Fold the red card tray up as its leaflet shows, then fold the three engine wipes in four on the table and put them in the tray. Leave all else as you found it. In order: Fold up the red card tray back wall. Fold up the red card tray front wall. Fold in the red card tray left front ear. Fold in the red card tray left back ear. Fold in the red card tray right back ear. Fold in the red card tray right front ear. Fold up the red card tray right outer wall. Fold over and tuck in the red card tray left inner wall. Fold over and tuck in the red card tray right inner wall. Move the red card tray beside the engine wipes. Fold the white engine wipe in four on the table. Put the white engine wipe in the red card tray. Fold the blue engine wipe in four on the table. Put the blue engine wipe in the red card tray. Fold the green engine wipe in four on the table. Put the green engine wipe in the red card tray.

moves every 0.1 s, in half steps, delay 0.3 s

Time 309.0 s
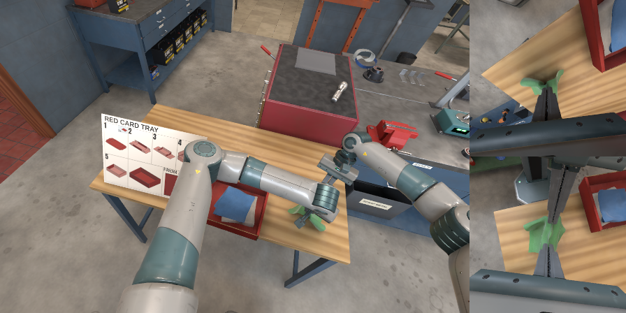C551 R597691360480595475422500562003e639615298 L584691346525592531422500562002e485620343

hold
hold
hold
hold
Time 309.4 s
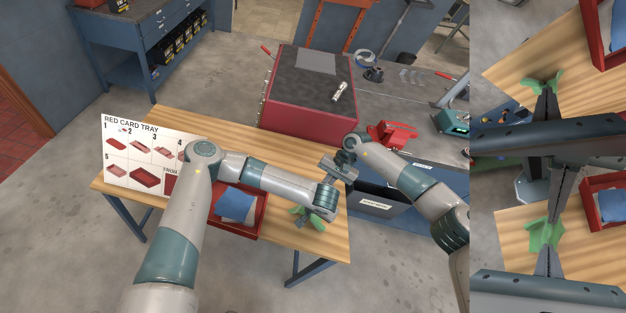C551 R597691360480595475421500562003e639615297 L584691346525592531421500562002e485620343

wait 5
R500478509500516500500 L496480514500514500500
R504460520500530500500 L490462531500528500500
R506450529500540500500 L487450547500540500500
R505456531502542501500 L484456552498542499500
R504466533502542501500 L486466558498542499500
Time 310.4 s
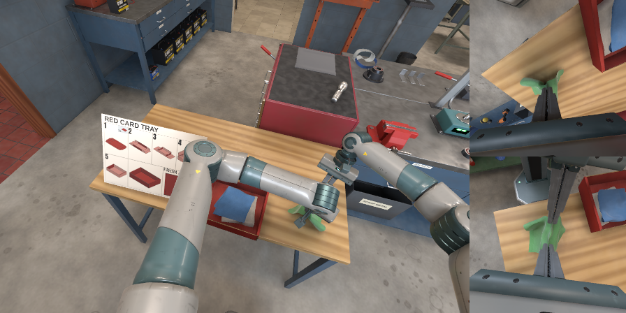C551 R597690361479595475424500565003e639613298 L584690347525592530424500565002e483618343

R505476536500542500500 L487476560500542500500
R503486537500542500500 L489486561500542500500
R501492536500542500500 L489492561500542500500e482492500
R502494534503542499500 L490494559501542498500
